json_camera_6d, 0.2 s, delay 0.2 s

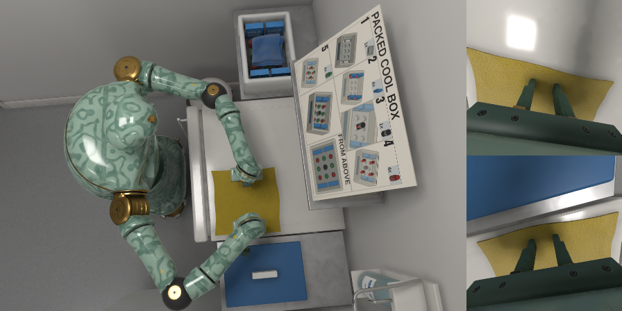R 55 268 1233, 1 21 98, -100 6 -1, 32. L 46 86 1271, -1 20 98, 100 -6 2, 33. Base. Camera 1277, 0 -21 -98
{"right": {"position": [0.055, 0.268, 1.233], "rotation": [0.065, 0.975, -0.213, -0.998, 0.065, -0.007], "gripper": 0.032}, "left": {"position": [0.046, 0.086, 1.271], "rotation": [-0.066, -0.978, 0.197, 0.998, -0.063, 0.019], "gripper": 0.033}, "base": [0.000, 0.000, 0.000]}

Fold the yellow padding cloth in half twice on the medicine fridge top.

{"right": {"position": [0.055, 0.269, 1.235], "rotation": [0.064, 0.975, -0.213, -0.998, 0.063, -0.009], "gripper": 0.028}, "left": {"position": [0.047, 0.087, 1.274], "rotation": [-0.065, -0.978, 0.196, 0.998, -0.062, 0.020], "gripper": 0.028}, "base": [0.000, 0.000, 0.000]}
